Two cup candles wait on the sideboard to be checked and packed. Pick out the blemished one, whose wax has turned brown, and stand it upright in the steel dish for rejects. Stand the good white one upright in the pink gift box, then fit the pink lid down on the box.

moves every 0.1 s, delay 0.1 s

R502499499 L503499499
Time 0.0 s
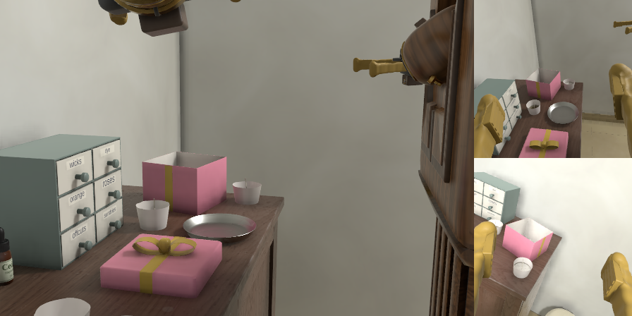C511 R569505528401507492492494599100e621549474 L488485380503506600598480499100e529447269

hold
R502498501499501501500
R503496503498502502500
R505494506496504503500e485502504
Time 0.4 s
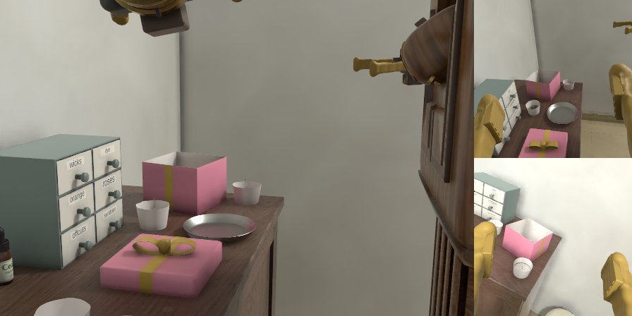C511 R569504528400507493493495600100e620549474 L488485380502506600598480499100e530447269

R507492509494506504500e480502505
R509489511492509505500e475503505
R511487513490511507500e472503505 L501499499
R514485515488512509500e468503505
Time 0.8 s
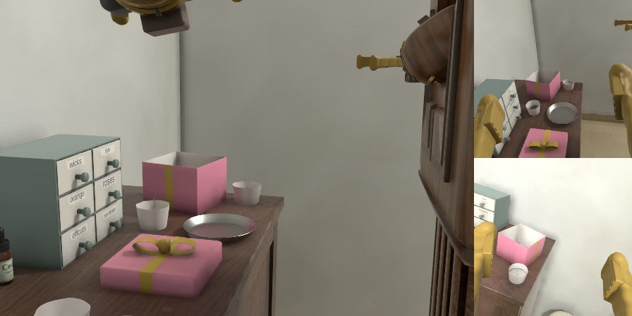C511 R571502531400502500500501600100e617549475 L488485380502506600598480499100e530446269

R517484518485513512500e464502506
R520484519482514514500e459501506
R523485520480516517500e455500505
R527486520477516519500e451498505
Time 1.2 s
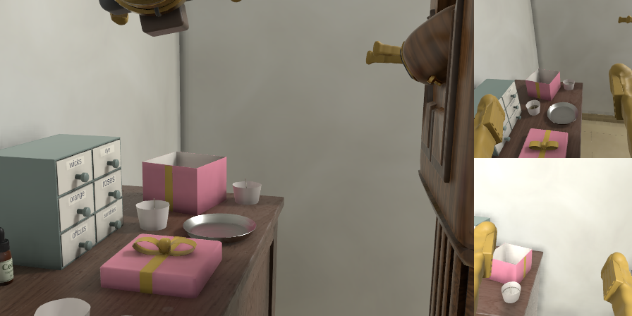C511 R577496537402489518516522596100e605550477 L488485380502506600598480499100e529446269

R530489520474516523500e447496504
R534493520470516527500e443492504
R536499519467515531500e439489503
R538505517465514535500e436485502
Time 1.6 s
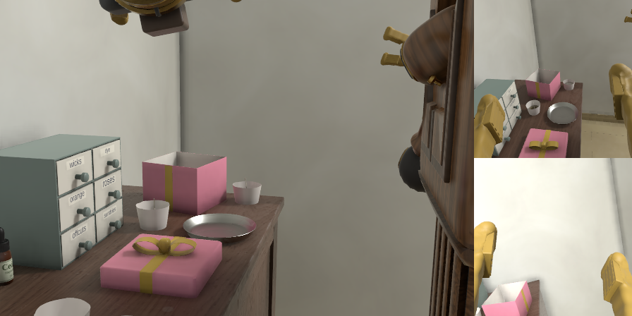C511 R587493544414472542521557580100e590548479 L488485380502506600598480499100e529446269

R538513515463512539500e434480501
R536522512461510544500e432475501
R532531509459508549500e430469500
R526540505458506554500e428463498
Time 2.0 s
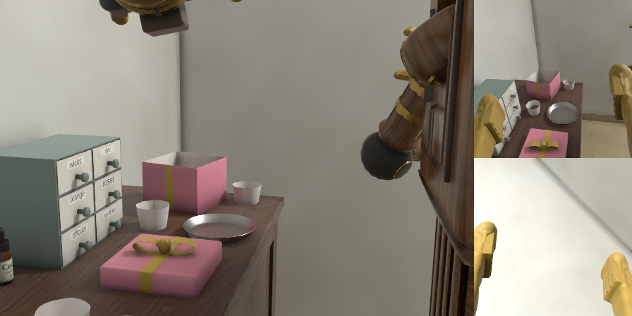C511 R598499548437460567493589546100e571541482 L488485380502506600598480499100e529447269

R517548501458503558500e429455497
R506556496458500563500e430448496
R492561491458498566500e433442494
R477564486458496570500e436435493
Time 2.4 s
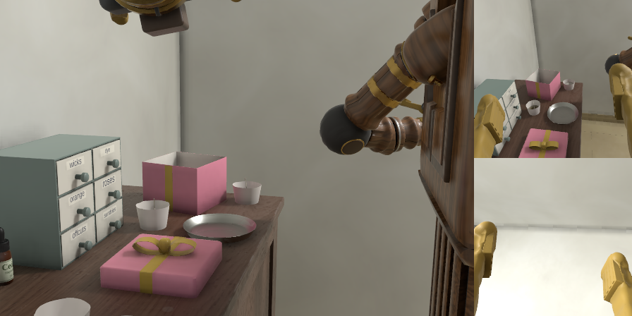C511 R602516548466465587434575504100e552527483 L488485380502506600598480499100e529446269

R463560481461494573500e442428494
R456545480469494578500e450421498
R463517483485497582500e463416508
R484488487505506585500e479412521
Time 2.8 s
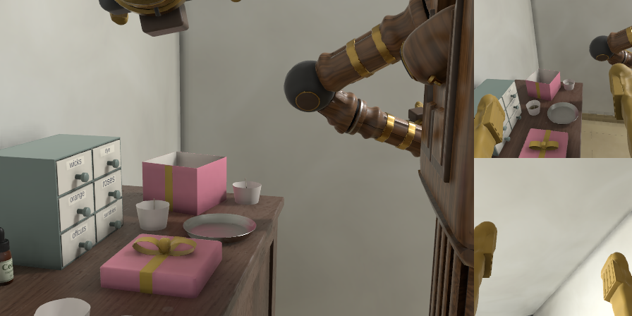C511 R591531543483478596402507484100e540511483 L488485380502506600598480499100e529446269

R506473487520517585500e496411532
R515484482523527586500
R503511476517531587500
R473539471507530590500
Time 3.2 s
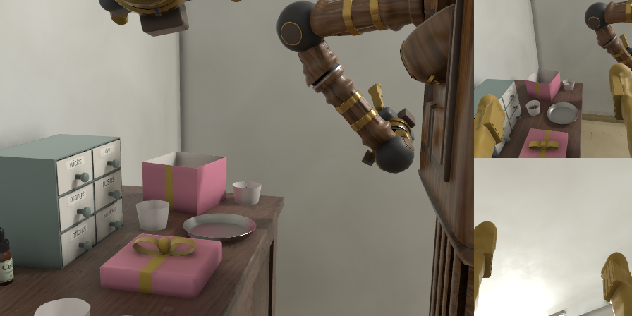C511 R590527537537470588447416494100e538478495 L488485380502506600598480499100e529446269

R436553467498528592500
R395553463490524594500
R351540458481515593500
R312516451473500589500
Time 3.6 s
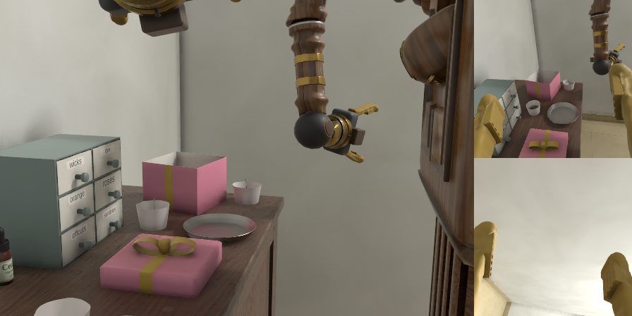C511 R562545525561534572546411503100e547452500 L488485380502506600598480499100e529446269

R293490440467481579500
R307474429467463564500e508477494
R348475426472453546500e506500505
R398487431479451530500e505521516
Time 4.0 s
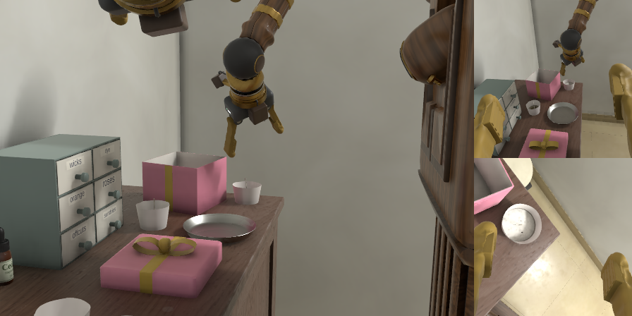C511 R499541504494582557585475546100e552440499 L488485380502506600598480499100e529447269

R439499442486453519500e506535524
R465506452492458514500e507541526
R479506460496462512500e509541525
R487504466498467512500e509541522
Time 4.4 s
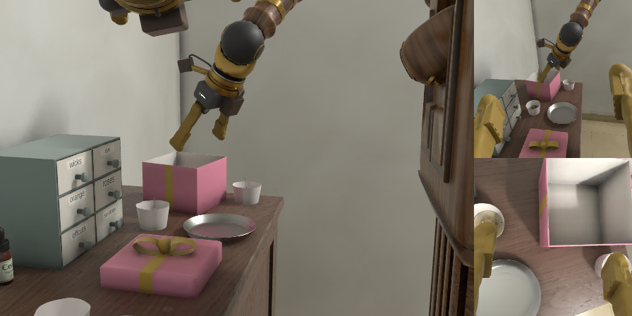C511 R482541487455583533556497583100e557450507 L488485380503506600598480499100e529447269

R491500471500470512500e510537519
R493496476501474512500e510533516
R495494480502478512500e508529512
R497492484503481511500e507524509
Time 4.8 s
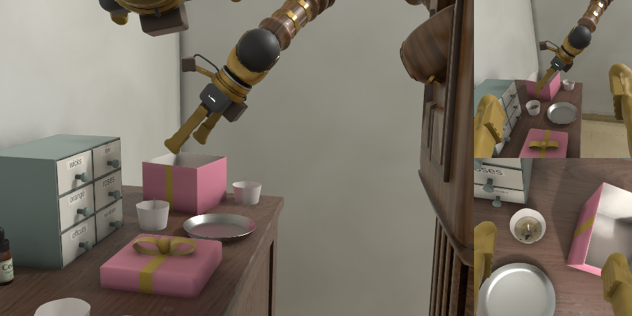C511 R478539478437575517528502596100e563460514 L488485380503506600598480499100e529446269

R498491487503484510500e506520507
R499490490503487509500e503515504
R500490492502490507500e502513503
R501492495502493506500
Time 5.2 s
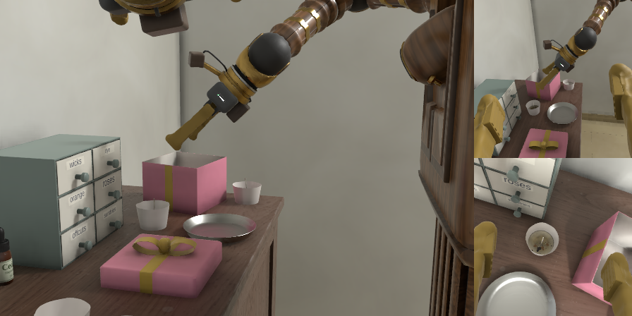C511 R477536475428569509513501599100e567464517 L488485380503506600598480499100e529447269

R501495497502495504500
R501497498
hold
hold
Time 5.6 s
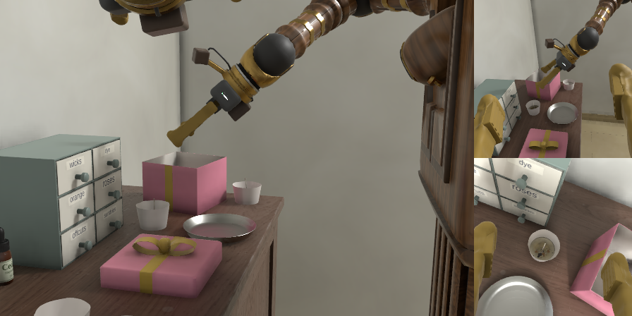C511 R476535474424565506508500600100e570466519 L488485380502506600598480499100e530447269

hold
hold
hold
hold
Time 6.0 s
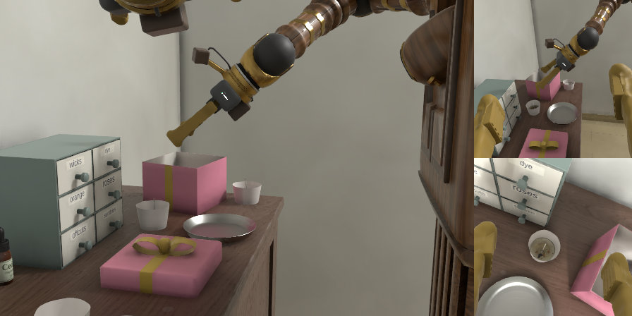C511 R476535474424565506508500600100e570466519 L488485380502506600598480499100e530447269

R504499500
hold
hold
hold
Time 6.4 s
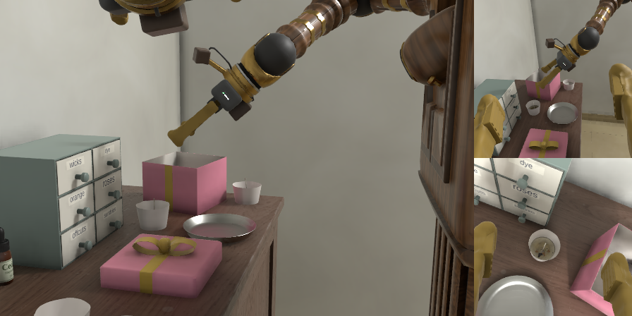C511 R477535474424565506508500600100e570466519 L488485380502506600598480499100e530447269

R502500499
hold
R502500499500500500488
R503503500
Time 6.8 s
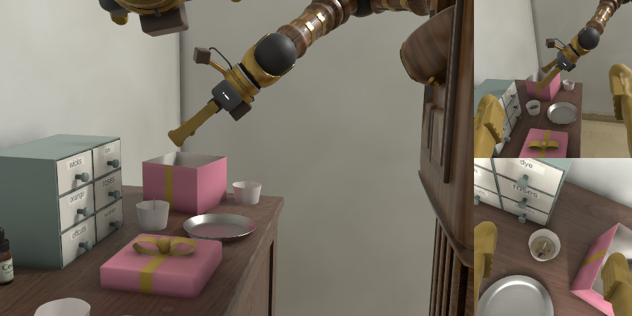C511 R477535473424565506508500600097e570466519 L488485380502506600598480499100e530447269

R504508500
R506518500
R508530499
R509541498
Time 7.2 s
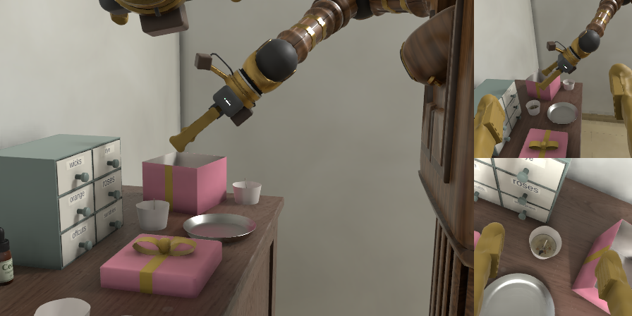C511 R478540474424565506508500600088e569469519 L488485380502506600598480499100e530447269

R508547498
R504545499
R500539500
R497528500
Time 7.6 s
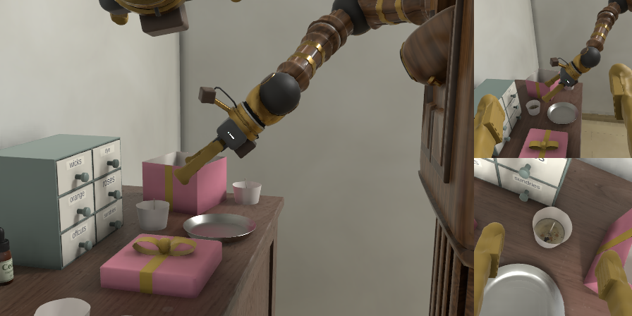C511 R479554473424565506508500600088e566477518 L488485380502506600598480499100e530447269

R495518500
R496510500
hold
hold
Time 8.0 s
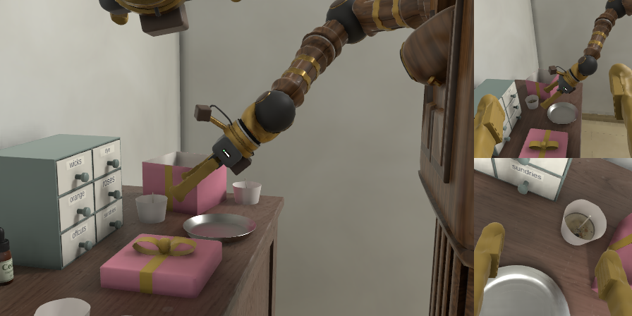C511 R477559473424565506508500600088e564480516 L488485380502506600598480499100e530447269

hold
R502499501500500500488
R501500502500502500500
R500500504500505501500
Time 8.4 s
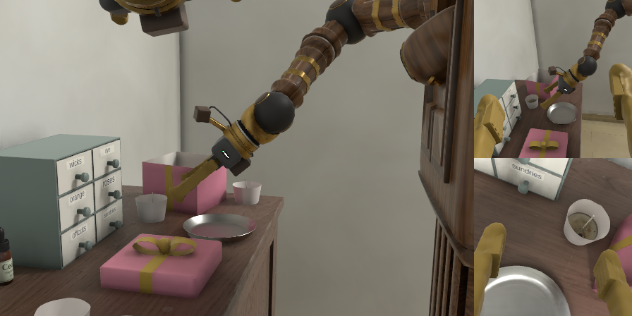C511 R477559474424565506508500600076e564480516 L488485380502506600598480499100e530447269

R498500507500510501500
R496500511500515500500
R493501514500519500500
R490504516500520500500
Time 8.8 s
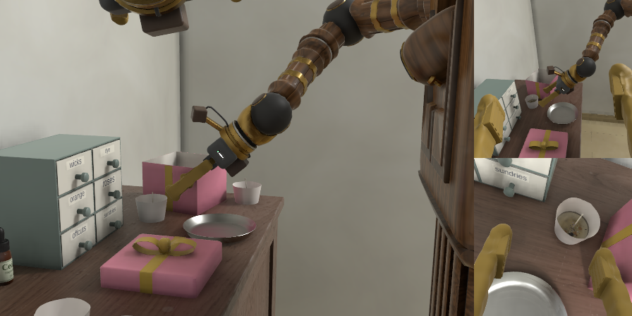C511 R475559477426565517522500597076e561481515 L488485380502506600598480499100e530447269

R485510518500518500500
R480515518500514500500
R476521517501509500500
R474525515
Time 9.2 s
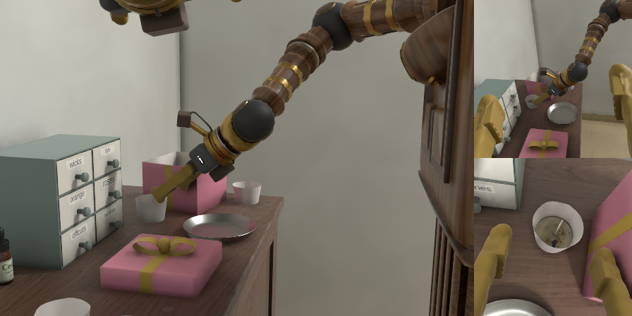C511 R469564483430565530539500592076e554484510 L488485380502506600598480499100e530447269

R476523512
R480520510
R485514507
R490510505
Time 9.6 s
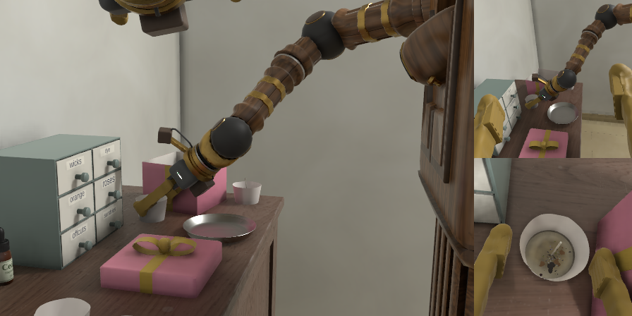C511 R461572486431565531541500591076e550489506 L488485380502506600598480499100e530447269

R495505503
hold
hold
R502500500500500500474
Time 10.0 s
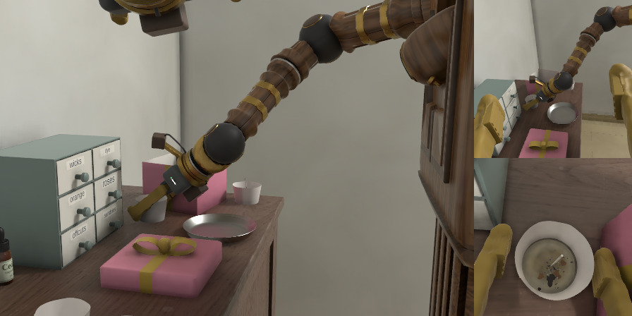C511 R459573487430565531541500591076e549490505 L488485380502506600598480499100e530447269

hold
hold
hold
hold
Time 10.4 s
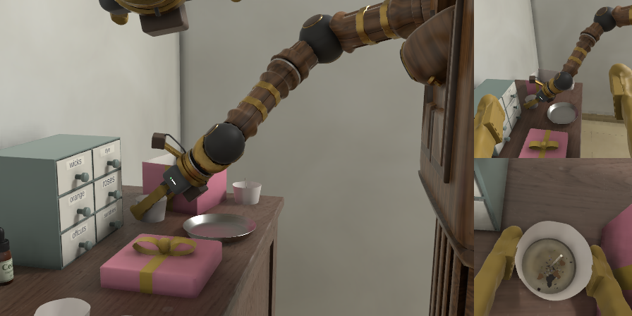C511 R459573487430565531541500591058e549490505 L488485380502506600598480499100e530447269

hold
R503493499500500500492
R505485498500499500500
R516475492500497500500
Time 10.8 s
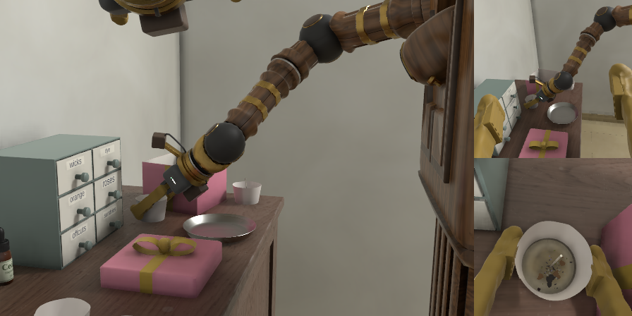C511 R459571487430565531540500591057e549489505 L488485380502506600598480499100e529447269

R530470483500495500500
R544474475500493500500
R553481469500491500500
R558490466500490500500
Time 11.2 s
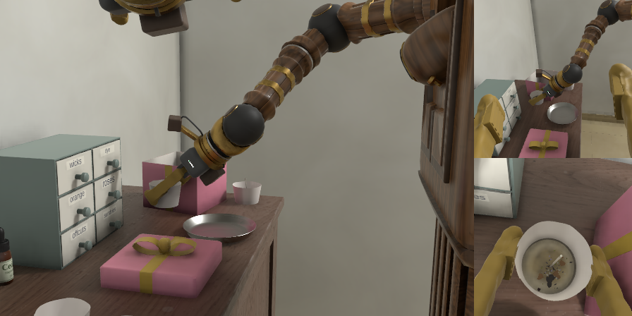C511 R471563480428565526534500594057e556484511 L488485380503506600598480499100e529447269

R559496466500490500500
R553501469500491500500
R545504474500492500500
R531507482500494500500
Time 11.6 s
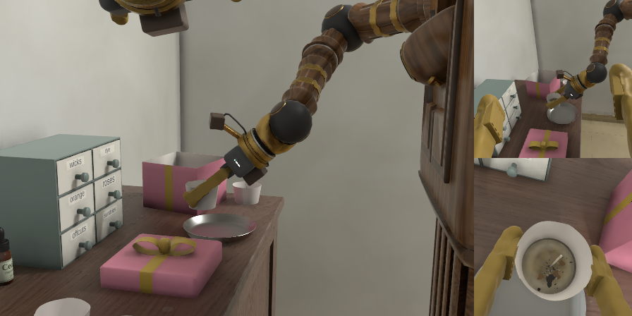C511 R488562470426564518524500597057e562485515 L488485380503506600598480499100e529447269

R520508489500496500500
R511507494
hold
hold
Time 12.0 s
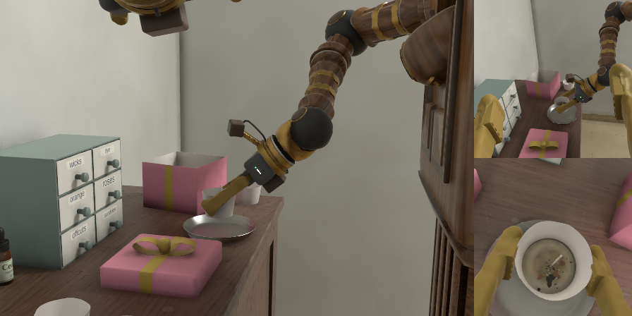C511 R492564468425564515520500598057e563487516 L488485380503506600598480499100e529447269

hold
hold
R501505500
R501510500501499499500
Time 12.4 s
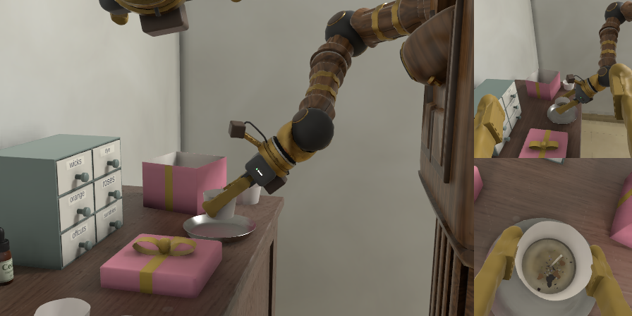C511 R493565467425564515520501598057e563487515 L488485380502506600598480499100e530447269

R501515500
R501516501
R502515501
R502512500
